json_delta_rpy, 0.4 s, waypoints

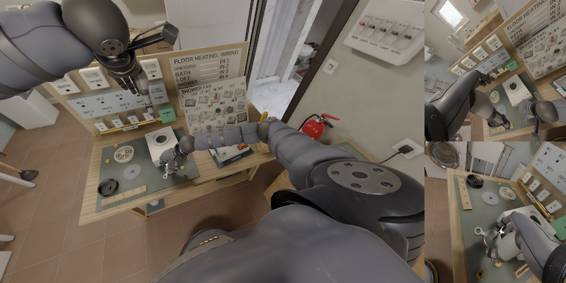R 500 8 70, -14 15 -98, 74 67 0, 27, tips 15 18 124, 15 74 125, 6 45 63, -10 41 57, -21 40 51. L 514 -21 460, 0 0 -100, -100 0 0, 96, tips 15 12 123, 21 -106 124, 4 -106 125, -13 -107 122, -28 -104 102. Base. Head -27 53. Camera 117 -33 714, 54 -28 -79, -45 -89 0

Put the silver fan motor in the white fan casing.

{"right": {"position": {"x": 6.5, "y": -99.4, "z": 20.2}, "rotation": {"roll": 0.0, "pitch": -0.2, "yaw": 5.0}, "grip": 0.12, "thumb": {"thumb_x": 1.3, "thumb_y": 17.6, "thumb_z": -3.2}, "index": {"index_x": 1.8, "index_y": -17.1, "index_z": -3.4}, "middle": {"middle_x": 0.0, "middle_y": 0.0, "middle_z": -0.2}, "ring": {"ring_x": -1.0, "ring_y": 1.0, "ring_z": -0.9}, "little": {"little_x": 0.3, "little_y": 0.1, "little_z": -0.2}}, "left": {"position": {"x": -0.4, "y": -0.6, "z": -0.1}, "rotation": {"roll": 0.1, "pitch": 0.0, "yaw": 0.0}}}
